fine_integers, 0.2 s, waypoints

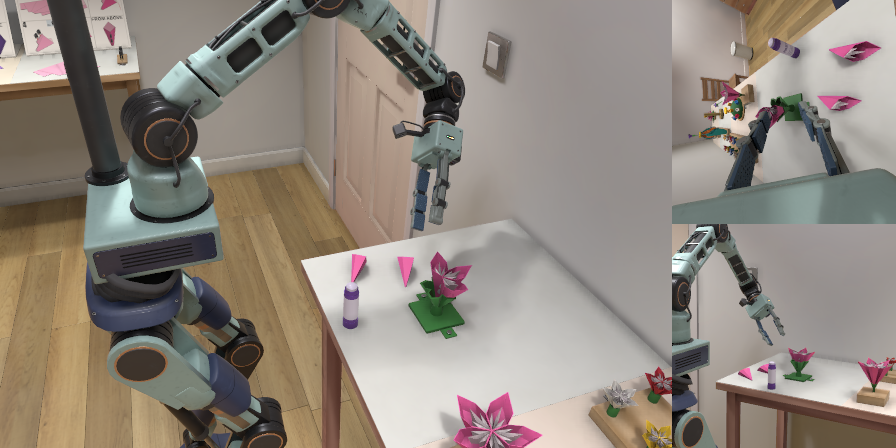R 492 -126 146, -40 -68 -62, -16 72 -68, 52. Base. Camera 38 -887 725, 27 78 -57, 95 -32 1
49237,-12615,14570,-90,-24822,10405,5243,0,0,0

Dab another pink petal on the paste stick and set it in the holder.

49425,-10359,12456,3526,-23778,8630,5244,1,-1,-1
